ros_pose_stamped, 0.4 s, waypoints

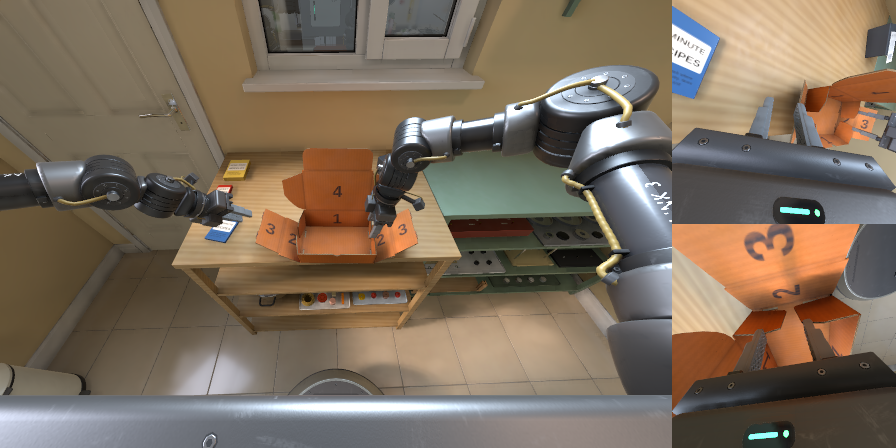R 555 -111 83, 6 14 -99, -100 1 -6, 53. L 563 271 119, 42 -48 -77, 0 -85 53, 30. Base. Head 0 50. Camera 124 0 603, 64 0 -76, 0 -100 0
right_pose: {position: {x: 0.5548, y: -0.1109, z: 0.0833}, orientation: {x: -0.704, y: 0.706, z: 0.029, w: 0.073}}
right_gripper: {position: 0.0526}
left_pose: {position: {x: 0.5626, y: 0.2712, z: 0.1193}, orientation: {x: 0.939, y: 0.059, z: 0.208, w: 0.267}}
left_gripper: {position: 0.0301}
base: {forward: 0.0000, left: 0.0000, turn_left: 0.000}
head: {pan: 0.000, tilt: 0.873}

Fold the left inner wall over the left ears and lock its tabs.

right_pose: {position: {x: 0.5552, y: -0.1127, z: 0.0742}, orientation: {x: -0.703, y: 0.707, z: 0.032, w: 0.068}}
right_gripper: {position: 0.0535}
left_pose: {position: {x: 0.5613, y: 0.2373, z: 0.0811}, orientation: {x: 0.940, y: 0.060, z: 0.205, w: 0.265}}
left_gripper: {position: 0.0331}
base: {forward: 0.0000, left: 0.0000, turn_left: -0.001}
head: {pan: 0.001, tilt: 0.873}
